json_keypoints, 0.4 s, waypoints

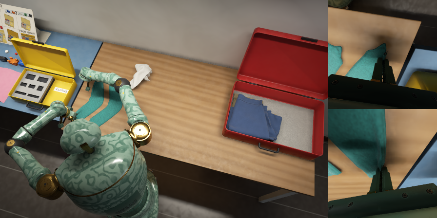R 744 -206 17, 37 -21 -91, 49 87 -1, 3. L 552 43 15, 10 -15 -98, 80 60 -1, 4. Base. Camera -325 -123 1457, 38 -22 -90, -54 -84 -2
{"right": {"points": [699.6, -180.6, 125.3, 738.1, -216.2, 16.8, 749.4, -196.1, 16.6]}, "left": {"points": [539.5, 61.2, 133.2, 561.6, 49.9, 15.2, 542.5, 35.6, 15.4]}, "base": [0.0, 0.0, 0.000]}

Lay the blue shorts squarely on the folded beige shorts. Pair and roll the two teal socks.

{"right": {"points": [630.6, -235.2, 243.2, 668.8, -269.6, 134.3, 678.6, -252.2, 134.1]}, "left": {"points": [469.4, 8.2, 251.6, 489.3, -4.1, 133.4, 473.3, -16.1, 133.7]}, "base": [-0.1, 0.0, 0.000]}
